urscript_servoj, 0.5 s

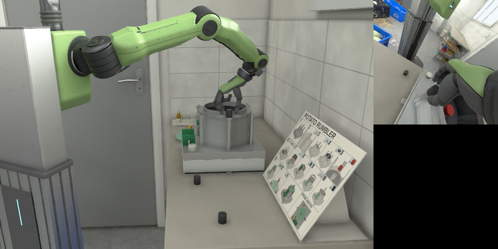R joints -61 136 57 86 32, 470 -436 1016, 2 0 -100, -40 92 -1, 41, tips 15 19 124, 24 74 125, 7 74 125, -10 40 66. Torso joints 711. Base. Camera -752 -857 1360, 86 42 -30, 44 -90 -2
servoj([-1.0697, 2.3812, 1.0029, 1.4970, 0.5550])
rq_move(147)
set_thumb([0.015, 0.019, 0.124])
set_index([0.024, 0.074, 0.125])
set_middle([0.007, 0.074, 0.125])
set_ring([-0.010, 0.040, 0.066])
set_torso([0.711])
set_base([0.000, 0.000, 0.0000])

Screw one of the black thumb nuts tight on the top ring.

servoj([-1.0764, 2.3854, 0.9951, 1.5066, 0.5402])
rq_move(195)
set_thumb([0.015, 0.027, 0.124])
set_index([0.024, 0.064, 0.125])
set_middle([0.007, 0.064, 0.125])
set_ring([-0.010, 0.040, 0.065])
set_base([0.000, 0.000, 0.0001])
